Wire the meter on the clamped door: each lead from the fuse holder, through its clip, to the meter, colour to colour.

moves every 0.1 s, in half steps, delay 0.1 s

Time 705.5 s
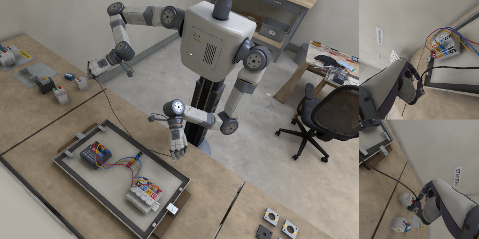C549 R415683458447582522436477427000t518536607i519555609m507545563r490542556l478541551e434645546 L522702364520593468491534594000t518464607i519444608m507455563r490457556l478458551e582701422

R495446472480504507500 L447486464470450558500e451482483
R498448480482504506500 L445502468470450561500e461478469
R502450482482504506500 L446512470472450560500e462472458
R502450482482502506500t504524482r500501499 L446516470472448560500e459466453
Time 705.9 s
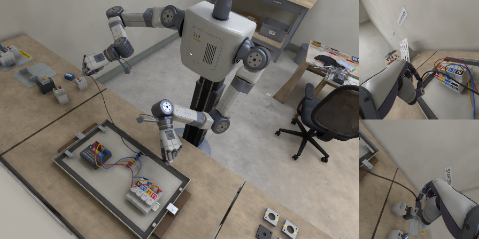C549 R413672452444582512435466432000t518536607i519555609m507545563r490542556l478541551e433647543 L511699356497588453445538575000t518464607i519444608m507455563r490457556l478458551e572697417

R500450483482502506500 L445516471472448560500e452460451
R497448482482504506500 L443516472473448561500e444454457
R500452483484504504500 L446520473475454558500e442452468
R501458484488502504500 L454524474478460548500e446456477
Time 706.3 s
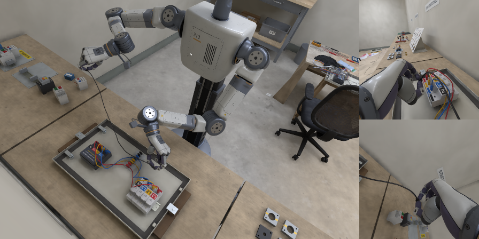C549 R413662448441581503435455439000t518536607i519555609m507545563r490543556l478541551e433648540 L499702349484573433412520543000t518464607i519444608m507455563r490457556l478458551e562688408

R505466489492502503500 L466530477485472533500e458464483
R507476493 L478534484492486520500e475476486
R505482494498500501500 L489532488499496508500e489484488
R505490496 L495526494e496490491
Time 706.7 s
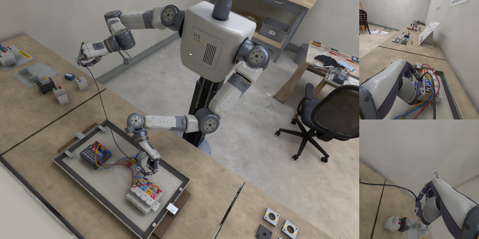C549 R414656446440580500435451442000t518536607i519555609m507545563r490543556l478541551e432649536 L493708345482562424404505526000t518464607i519444608m507455563r490457556l478458551e556682406

L498516494500500500500e497494492
R500498500
hold
hold
